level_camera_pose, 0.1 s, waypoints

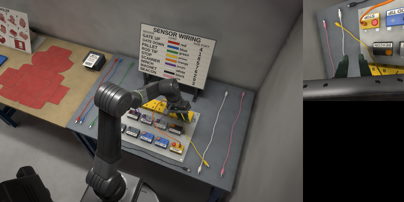R 100 1108 596, 33 89 -31, -83 43 35, 23. Base. Camera 2116, -5 84 54, 100 6 0
R525777399533589469417543535023 B500500500

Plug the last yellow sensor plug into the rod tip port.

R538787381530587461405524479023
